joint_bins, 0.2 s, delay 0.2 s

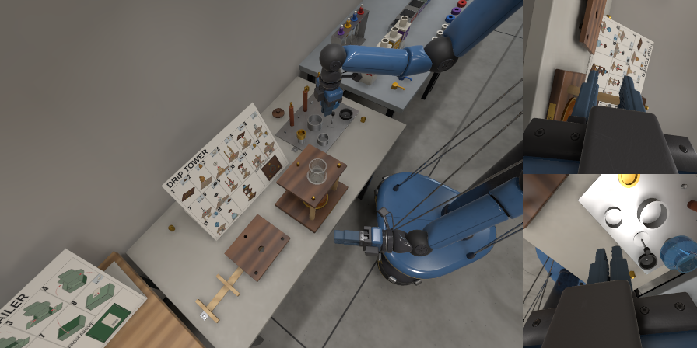R joints -13 22 83 0 -105 -17, 559 -109 202, 0 0 -100, 49 -87 0, 7. L joints 27 -10 67 129 -36 -49, 498 316 100, 99 0 -13, 13 0 99, 30. Torso joints 763. Base. Camera 587 598 988, 18 -47 -86, -98 -15 -12

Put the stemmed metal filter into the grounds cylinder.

138 109 151 128 124 118 207 128 128 127 128 128 128 81 128 128 128 128
